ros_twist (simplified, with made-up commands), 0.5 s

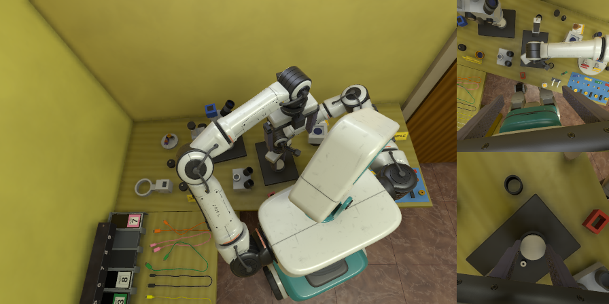R 409 -64 52, 0 0 -100, -43 90 0, 53. L 302 -43 482, 0 0 -100, 0 -100 0, 128. Base. Camera -57 198 1240, 47 -5 -88, -39 -91 -16

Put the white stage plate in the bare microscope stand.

right_twist: {linear: {x: 0.000, y: 0.001, z: -0.024}, angular: {x: 0.00, y: 0.00, z: 0.00}}
right_gripper: {position: 0.043}
left_twist: {linear: {x: 0.000, y: 0.000, z: 0.000}, angular: {x: 0.00, y: 0.00, z: 0.00}}
left_gripper: {position: 0.128}
cmd_vel: {linear: {x: 0.000, y: 0.000}, angular: {z: 0.000}}
